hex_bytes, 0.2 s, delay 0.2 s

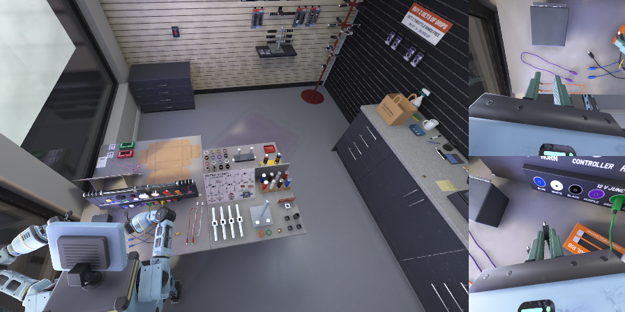R -745 1549 449, -40 79 46, 77 1 64, 12. L -981 1395 334, 0 100 8, 100 0 -3, 26. Base. Camera 1642, 3 82 57, 100 -3 0

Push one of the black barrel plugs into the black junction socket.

85689B9AC6B37FF9C1FFF800800800800800800C48800800800
